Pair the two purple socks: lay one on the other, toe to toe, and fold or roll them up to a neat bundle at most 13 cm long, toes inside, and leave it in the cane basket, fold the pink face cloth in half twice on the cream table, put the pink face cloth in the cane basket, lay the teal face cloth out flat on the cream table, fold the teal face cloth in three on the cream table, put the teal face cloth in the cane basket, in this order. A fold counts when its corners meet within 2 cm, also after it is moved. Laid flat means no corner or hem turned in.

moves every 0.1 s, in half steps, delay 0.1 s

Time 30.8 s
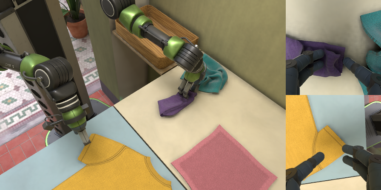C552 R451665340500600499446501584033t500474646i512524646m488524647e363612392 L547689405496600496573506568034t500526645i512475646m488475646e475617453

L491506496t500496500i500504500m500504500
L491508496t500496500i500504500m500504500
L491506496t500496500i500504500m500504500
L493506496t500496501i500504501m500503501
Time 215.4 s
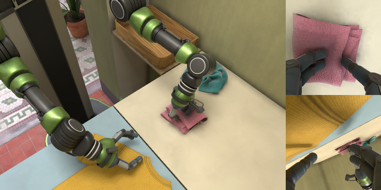C552 R493682338574553541471470591060t500461646i512538647m488538647e387619386 L536685375508600506423510437024t500521645i512480646m488480646e485612442

L502502505t500489496i500509497m500509497
Lt500493498i500507498m500507498
L501502503501500498500t500496499i500505499m500505499
L499502502t500498500i500503500m500503500
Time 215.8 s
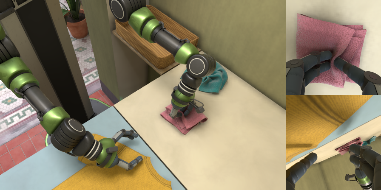C552 R493682338574553541471470591060t500461646i512538647m488538647e387619386 L536685375510599508423512438003t500509641i512489644m488489644e485612442

Lt500500501i500501501m500501501
Lt500502502i500499501m500499501
hold
L499502502t500498500i500502500m500501500
L499504502m500502500
Lt500497499
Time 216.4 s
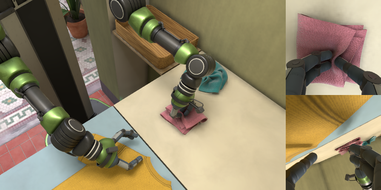C552 R493682338574553541471470591060t500461646i512538647m488538647e387619386 L536685375510599508423513438004t500510643i512489645m488489645e484612442

Lt500497499i500503499m500503499
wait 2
L497498501
L496494498
L493488496500498500500
L492486494501496498500
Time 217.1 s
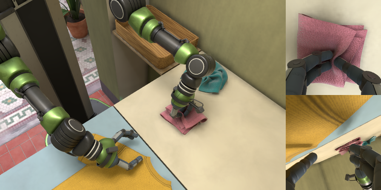C552 R493682338574553541471470591060t500461646i512538647m488538647e387619386 L536685375510599508423513438002t500509643i512490645m488490645e484612442

L490490488502494496500
L486494484500492496500
L483498481501490494500
L483500481501488494500
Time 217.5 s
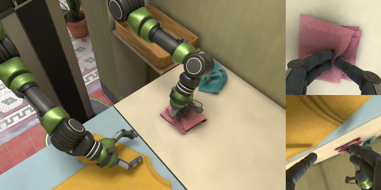C552 R493682338574553541471470591060t500461646i512538647m488538647e387619386 L535683373511599509425514435002t500509643i512490645m488490645e483613442

L486502484503490495500
L490504488502492496500m500502500
L494502495
hold
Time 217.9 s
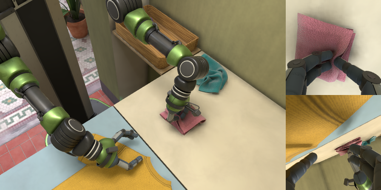C552 R493682338574553541471470591060t500461646i512538647m488538647e387619386 L532683370514598511430518431002t500509643i512490645m488490645e481613441

Lm500503499
hold
hold
L496502503497498501500t500494498i500505498m500505498
L494504504496494503500t500493497i500506498
